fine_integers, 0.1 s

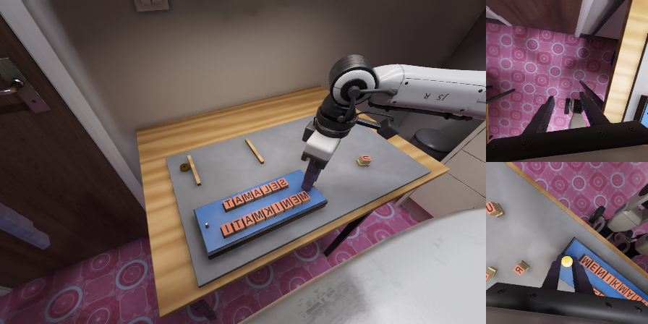R 344 -317 62, 0 0 -100, -48 88 0, 25. L 392 257 127, -1 0 -100, 28 -96 -1, 63. Base. Head -25 47. Camera 142 -34 458, 62 -29 -73, -42 -91 0
34394,-31665,6185,7753,-30416,0,2521,39249,25688,12711,-31041,-4482,112,6316,0,0,0,-4384,8202

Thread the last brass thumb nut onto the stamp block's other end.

34410,-31670,6048,7753,-30423,-30,127,42046,20843,11911,-30522,-7449,5,4116,-7,-1,1,-4357,8202
